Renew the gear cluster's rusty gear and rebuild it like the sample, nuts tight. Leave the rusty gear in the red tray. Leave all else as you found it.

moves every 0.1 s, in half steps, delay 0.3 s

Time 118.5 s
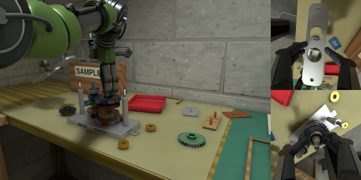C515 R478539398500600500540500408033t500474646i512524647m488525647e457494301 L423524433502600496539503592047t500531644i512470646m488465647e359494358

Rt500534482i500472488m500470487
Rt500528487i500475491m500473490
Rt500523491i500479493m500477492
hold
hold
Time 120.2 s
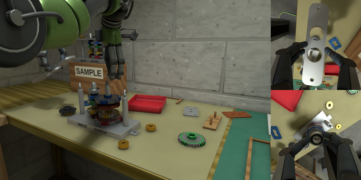C515 R485527399500600500540500408030t500477644i512524646m488524646e458495306 L423524433502600496539503592047t500531644i512470646m488465647e359494358

R589594514
R589594514
R587592516
R583586515
R563574510
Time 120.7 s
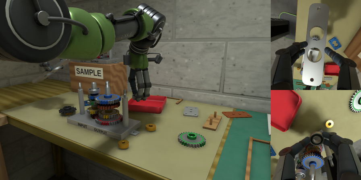C515 R506549403500600500540500408030t500477644i512524646m488524646e465494316 L423524433502600496539503592047t500531644i512470646m488465647e359494358

R541562504
R518546500
R506534500t500525489i500478492m500476491
Rt500509497i500492498m500491498
R498504499t500499500i500501500m500501500
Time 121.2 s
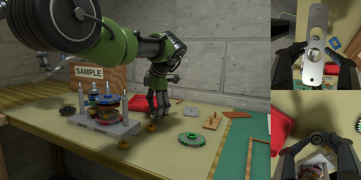C515 R519564406500600500540500408030t500477644i512524646m488524646e472492323 L423524434502600496539503592047t500531644i512470646m488465647e359494358

Rt500498500i500502500m500502500
Rt500498500i500503500m500503500
Rt500497500i500504500m500504500
Rt500493501i500506500m500506500
hold
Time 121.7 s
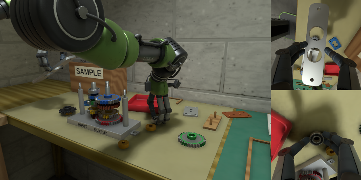C515 R519567406500600500540500408035t500474644i512526647m488527647e473492324 L423524433502600496539503592047t500531644i512470646m488465647e359494358

Rm500503500
hold
hold
R498476499t500499500
R496448499t500498500i500501500m500501500
R483418498
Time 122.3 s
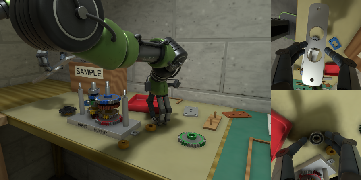C515 R519567406500600500540500408048t500467645i512532647m488532647e473492324 L423524433502600496539503592047t500531644i512470646m488465647e359494358

R463400499
R433398497i500501500
R409404497
R394414497
R387416499
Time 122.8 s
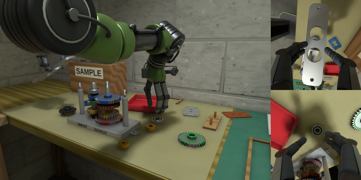C515 R515554406501600500540500408050t500466645i512533647m488533647e470492321 L423524433502600496539503592047t500531644i512470646m488465647e359494358

R387418499
R387418499
R385420497
R384428499 Lt500475493m500528491
R384458496
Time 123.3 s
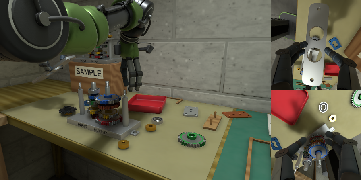C515 R493535406501600500540500408050t500466645i512533647m488533647e463494314 L423524433502600496539503592047t500531644i512470646m488465647e359494358

R389496496
R418542497
R452572497
R480576498t500504500i500496500m500496500
R494564498t500502500i500498500m500498500
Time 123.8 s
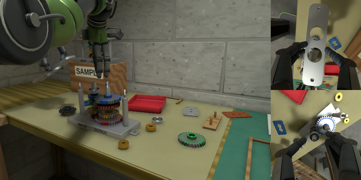C515 R469526406501600500540499408050t500466645i512533647m488533647e459494309 L423524433502600496539503592047t500532645i512470646m488466646e359494358

R500540497t500506499i500495499m500495499
Rt500500501i500501500m500501500
Ri500501500m500501500
Rt500503501i500497501m500496501
Rt500511500i500489500m500488500
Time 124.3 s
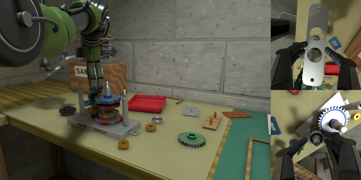C515 R465539406500600500540499408043t500470645i512530646m488530646e458495305 L423524434502600496539503592047t500532645i512470646m488466646e359494358

Ri500488500
Rt500510497i500493498m500493498
Rt500520491i500487495m500486494
Rt500531484i500479491m500477490
R498498499i500477491m500476490
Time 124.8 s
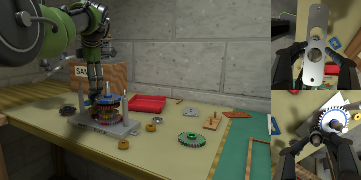C515 R465539406500600500540500408033t500474646i512524647m488524647e458495305 L423524433502600496539503592047t500532645i512470646m488466646e359494358

Rt500530485i500476491m500475490
Rt500531484i500474490m500473489
Rt500532484m500472489
Ri500473489
hold
hold
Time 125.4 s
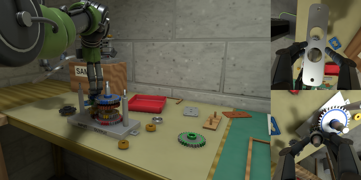C515 R465540406500600500540500408030t500477644i512524646m488524646e458495305 L423524434502600496539503592047t500532645i512470646m488466646e359494358

hold
hold
R500496497
hold
R500494497
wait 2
R500476497
R500456497
R501438498
R507426498502498501500
R536438508500492500500
R572464521500482500500
R601492533499476502500
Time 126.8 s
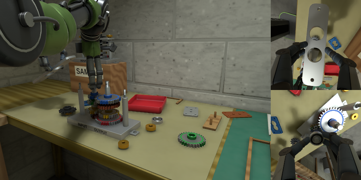C515 R465534406500600500540500408030t500478644i512524646m488524646e458495306 L423524434502600496539503592047t500532645i512470646m488466646e359494358

R617510539499472502500
R616536538500472500500
R604562533501474498500
R579592522501480498500
R556610515501486498500
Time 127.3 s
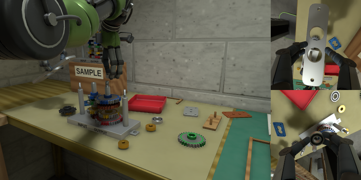C515 R485530413499600500555500416030t500478644i512524646m488524646e464493320 L423524434502600496539503592047t500532645i512470646m488466646e359494359

R533622508
R519622506501496498500
R510608501 Li500516495m500527491
R503584500
R500560497
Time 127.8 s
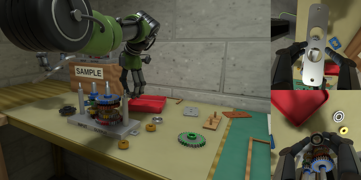C515 R497550416499600500563500422030t500478644i512524646m488524646e468492326 L423524433502600496539503592047t500532645i512470646m488466646e359494358

R497546497t500524489i500479492m500478492
R498526499500500500500t500509497i500492498m500492498
R498510499t500499500i500501500m500501500
Rt500498500i500502500m500502500
Rt500497500i500503500m500503500
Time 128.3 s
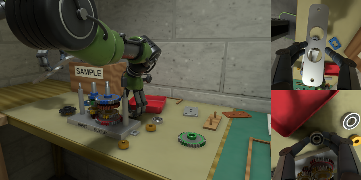C515 R498566417500600500563500423030t500477644i512524646m488524646e470491328 L423524433502600496539503592047t500532645i512470646m488466646e359494358

Rt500497500i500504500m500504500
Rt500493501i500506500m500506500
hold
Rt500495501i500503500m500503500
hold
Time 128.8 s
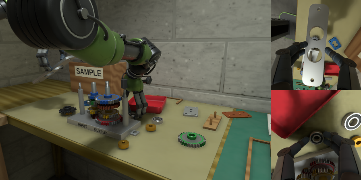C515 R498567417500600500563500423039t500473644i512528646m488529646e470491328 L423524433502600496539503592047t500532645i512470646m488466646e359494358

hold
Rt500499500
hold
R498500499
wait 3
R500484497
R500468497
R500450497
R500440497500504500500
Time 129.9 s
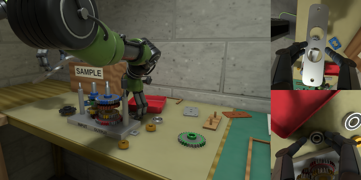C515 R498567417500600500563500423049t500466645i512532646m488532646e470491328 L423524433502600496539503592047t500532645i512470646m488466646e359494358

R497432495500506500500
R491428492500508500500t500496500i500505500m500504500
R485426487500510500500t500487500i500513500m500513500
R480428480500514500500t500479500i500521500m500521500
R474434472500516500500t500480500i500520500m500520500
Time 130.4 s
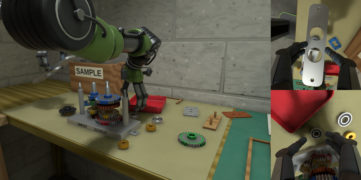C515 R498557417500600500562500422049t500466645i512532646m488532646e469492326 L423524433502600496539503592047t500532645i512470646m488466646e359494358

R468440467500518500500i500513500
R461448460500518500500
R456456456500520500500
R452464452500520500500
R450470451500522500500
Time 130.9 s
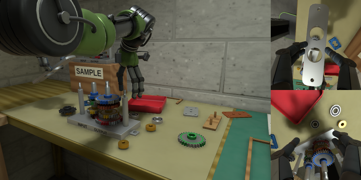C515 R493543413500600500554500416092t500445646i512554647m488554647e465493320 L423524433502600496539503592047t500532645i512470646m488466646e359494358

R449480449499522502500
R452494452499520502500
R461520460500516500500t500505500i500496500m500496500
R473542473500510500500t500512501i500492501m500491501
R486552485t500518500i500487500m500486500
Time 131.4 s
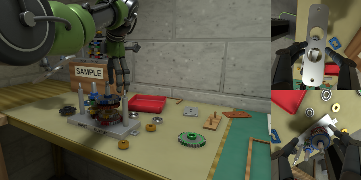C515 R483535403500600500540500409096t500443646i512555647m488556647e459495308 L423524433502600496539503592047t500532645i512470646m488466646e359494358

R494550492t500498500i500502500m500501500
R498534496
Rt500489500m500508500
R498506499
Rt500503500i500497500m500496500
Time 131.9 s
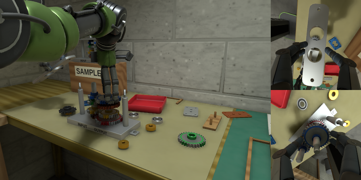C515 R478542398500600500534500406075t500455646i512546647m488547647e456494300 L423524433502600496539503592047t500532645i512470646m488466646e359494359

Rt500510500i500489500m500489500
Rt500511500m500489500
Rt500511500i500489500m500489500
Rt500506500i500496500m500495500
Rt500522498i500484499m500483499
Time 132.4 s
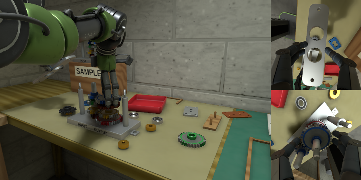C515 R478545398500600500534500406085t500449646i512550647m488550647e456494299 L423524433502600496539503592047t500532645i512470646m488466646e359494358

Rt500537492i500473496m500472496
Rt500541490i500469495m500467495
Rt500541489i500467494m500465494
Rm500464493
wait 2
R500478497
R500458497
R498440499
R500434497
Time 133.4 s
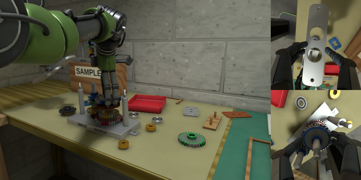C515 R478545398500600500534500406076t500454645i512546647m488548647e456494299 L423524434502600496539503592047t500532645i512470646m488466646e359494358

R500434497
R501430498
R506426505500496500500
R518428516500488500500
R541464539500476500500
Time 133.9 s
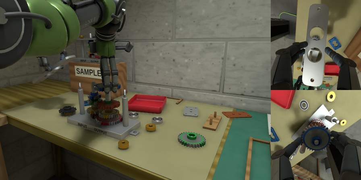C515 R478533398500600500534500406076t500454645i512546647m488548647e457494300 L423524433502600496539503592047t500532645i512470646m488466646e359494358

R563508561500466500500
R575552572500462500500
R574576570500464500500
R562596557500470500500
R547610544501478498500
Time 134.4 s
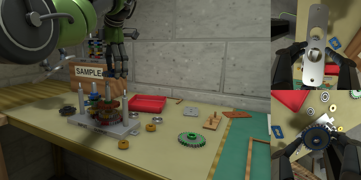C515 R487528407500600500549500413076t500454645i512546647m488548647e462494315 L423524433502600496539503592047t500532645i512470646m488466646e359494358

R529620528501486498500
R518622516501492498500
R508608507
R503586500
R498560499
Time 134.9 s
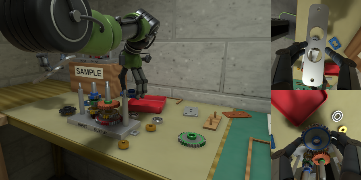C515 R497549416500600500562500422076t500454645i512546647m488548647e468492325 L423524434502600496539503592047t500532645i512470646m488466646e359494358

R498542499t500531494i500474496m500472496
R498522499t500511499i500491500m500490500
Rt500499500i500501500m500501500
Rt500498500i500502500m500502500
Rt500498500i500503500m500503500
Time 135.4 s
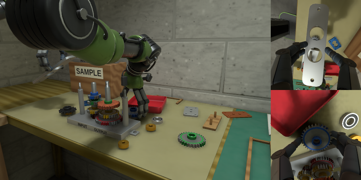C515 R498565417500600500563500422076t500454645i512546647m488548647e470491328 L423524434502600496539503592047t500532645i512470646m488466646e359494358

Rt500497500i500504500m500504500
Rt500491500i500508500m500508500
Rt500492500i500506500m500505500
Rt500495500m500502500
Ri500501500
hold
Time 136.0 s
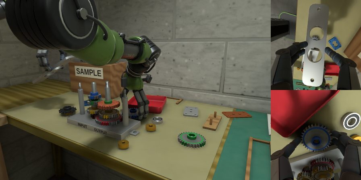C515 R498566417500600500563500422087t500448645i512552647m488553647e470491328 L423524433502600496539503592047t500532645i512470646m488466646e359494358

hold
R500478497
R500456497
R498428496500504500500
R492408491500510500500t500503501i500497500m500497500
R483394483500516500500t500508501i500496500m500495500
R471388472500522500500t500503500i500498500m500497500
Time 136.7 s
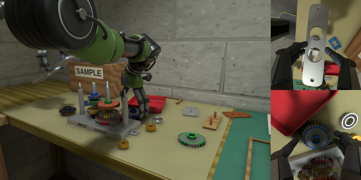C515 R498561417500600500563500422095t500443645i512555647m488555647e469492327 L423524434502600496539503592047t500532645i512470646m488466646e359494358

R458396457499530502500t500508500i500495500m500494500
R444408445499536502500t500498500i500500499m500501500
R432428435500540500500t500498500m500501500
R429454429500542500500i500502500
R435502435500538500500
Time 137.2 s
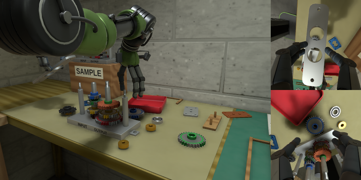C515 R494542413500600500553500415086t500449646i512552647m488551647e465493320 L423524433502600496539503592047t500532645i512470646m488466646e359494358

R446546447500530500500i500499501
R464574465500520500500t500505500i500495500m500497500
R482580481t500502500i500498500m500498500
R494570492t500507500i500495500m500494500
R498554496t500499500i500501500m500499500
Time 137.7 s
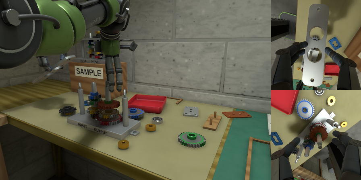C515 R479537399500600500526500403088t500447646i512552647m488552647e457494300 L423524433502600496539503592047t500532645i512470646m488466646e359494358

R498532496i500501500m500501500
Rm500502500
hold
Rt500504500i500496500m500496500
R498500499t500511500i500488500m500488500
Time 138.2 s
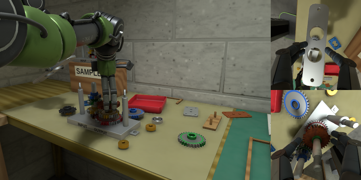C515 R478549398500600500523500403082t500450646i512549647m488549647e456494298 L423524434502600496539503592047t500532645i512470646m488466646e359494359

Rt500511500
Rt500511500i500488500m500489500
Rt500512498i500493499m500489499
Rt500527494i500483497m500477497
Rt500539488i500473494m500467493
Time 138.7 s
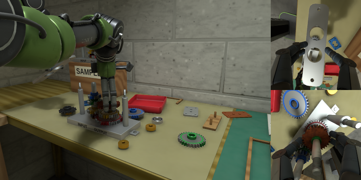C515 R478550398500600500523500403071t500456646i512542647m488544647e456494298 L423524433502600496539503592047t500532645i512470646m488466646e359494358

hold
Rt500539487i500470493m500462491
hold
hold
R498498496
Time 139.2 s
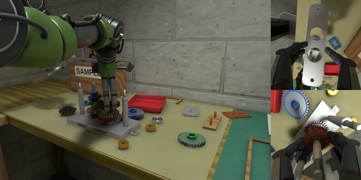C515 R478550398500600500523500403065t500460645i512539646m488544647e456494298 L423524434502600496539503592047t500532645i512470646m488466646e359494358

R501496496
R501484496
R501472496
R500460497
R500450497
R500446497
R500438497
R500438497
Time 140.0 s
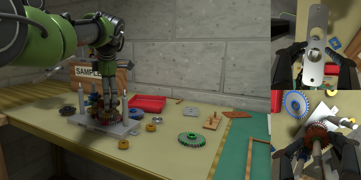C515 R479548398500600500523499403065t500459645i512538646m488543647e456494298 L423524434502600496539503592047t500532645i512470646m488466646e359494358

R500442497
R500452497
R500454497
R500452497
R500452497
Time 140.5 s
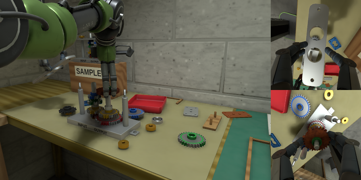C515 R479537398500600500523500403065t500459645i512538646m488543647e456494299 L423524433502600496539503592047t500532645i512470646m488466646e359494358

R502446501
R508446512500498500500
R527468539500496500500 Lt500474493i500517495m500528490
R547498571500492500500
R560532590499492502500
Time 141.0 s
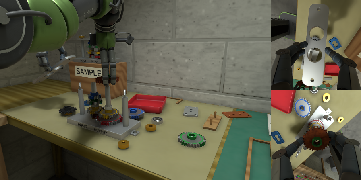C515 R479528398500600500523500403065t500459644i512539646m488543647e457494301 L423524433502600496539503592047t500532645i512470646m488466646e359494358

R566550598500492500500
R567560599502492501500
R567562599503492500500
R567564599501492498500
R566564598501492498500
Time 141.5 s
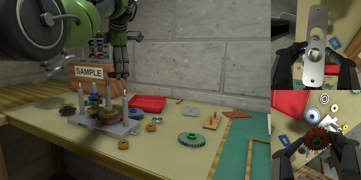C515 R488529412500600499528499404065t500459644i512538646m488543647e463494317 L423524434502600496539503592047t500533645i512471646m488466646e359494359

R566564598501492498500
R566562595503492500500
R556558581
R542552561501496498500
R523542534
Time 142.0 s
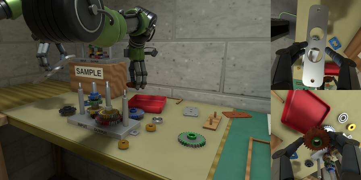C515 R503543433500600499533499406065t500459644i512538646m488543647e473488338 L423524433502600496539503592047t500533645i512471646m488466646e359494358

R509530514501498498500
R502516501
hold
R498500499
hold
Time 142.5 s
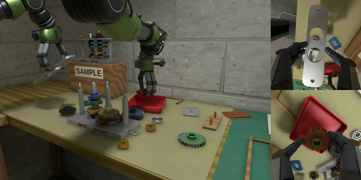C515 R511554446500600499536500407065t500459644i512538646m488543647e481479353 L423524434502600496539503592047t500533645i512471646m488466646e359494358

hold
hold
R498514499
R497532497
R497544497
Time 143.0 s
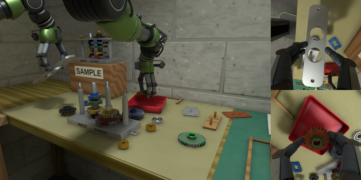C515 R511556446500600500536500407065t500459644i512538646m488543647e481478354 L423524434502600496539503592047t500533645i512471646m488466646e359494358

R498544499
R501536498
R500536497t500530493i500478495m500472494
R500522497t500510499i500492499m500490499
Rt500499500i500501500m500501500
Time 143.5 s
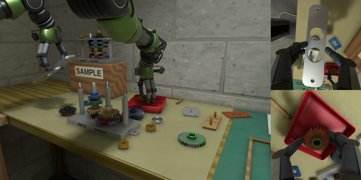C515 R511562446500600500537500407065t500459644i512538646m488543647e482476356 L423524433502600496539503592047t500533645i512471646m488466646e359494358

Rt500498500i500502500m500501500
Rt500498500i500503501m500503501
Rt500497500i500504501m500504501
Rt500492500i500511500m500509500
Ri500512500m500510500
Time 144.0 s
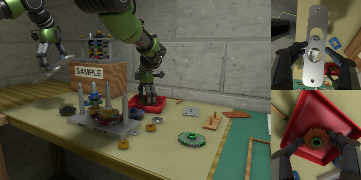C515 R511566447501600500536500407069t500456645i512540646m488545646e484473360 L422524433502600496539503592047t500533645i512471646m488466646e359494358

Rt500495501i500513500m500510500
Rt500499501m500508500
Ri500506499
R498494493m500503499
R498476493i500502499
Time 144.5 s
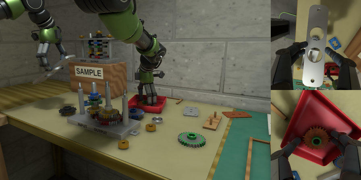C515 R511566447501600500536500407086t500449645i512550647m488553647e484473360 L423524434502600496539503592047t500533645i512471646m488466646e359494358

R500458494i500497500m500497500
R498448496i500495501m500494501 Lm500527492
R498456496i500495501
Rm500495500
Rt500509500i500493500m500494500
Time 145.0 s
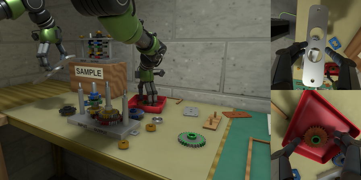C515 R511564447500600500537500407090t500449646i512555646m488557646e483475357 L423524434502600496539503592047t500533645i512471646m488466646e359494358

Rt500500499i500499500m500498500
Rt500499500
hold
Rt500498500
Rt500495501i500504501m500504501
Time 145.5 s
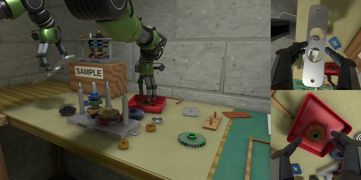C515 R511558446500600500536500407078t500453646i512548647m488549647e482477355 L423524433502600496539503592047t500533645i512471646m488466646e359494358

Rt500488501i500512501m500511501
Rt500483502i500517501m500517501
Rt500480499i500517499m500518499
Ri500514499m500514499
Rm500508499
Rm500503499
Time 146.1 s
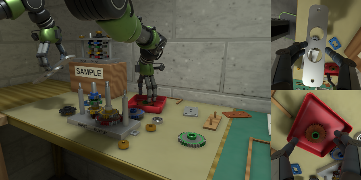C515 R511558446500600500536500407104t500439647i512560648m488560648e482477355 L423524433502600496539503592047t500533645i512471646m488466646e359494358

hold
R500494497t500504500i500496500m500496500
R502480491t500512500i500488500m500488500
R506468481t500512500m500488500
R512470465t500511499i500490499m500489499
R517480451t500511499i500490499m500490499
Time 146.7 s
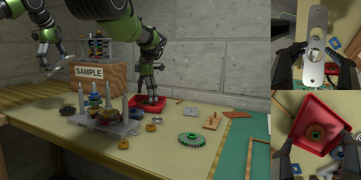C515 R511558446500600500537500407126t500427646i512571647m488571647e482477355 L423524433502600496539503592047t500533645i512471646m488466646e359494358

R519490442500498500500t500512500i500489500m500489500
R522496439t500513500i500488500m500488500
R522500439t500513497i500488499m500487498
R523502438t500512492i500488494m500488493
R523502438t500513486i500488489m500487487
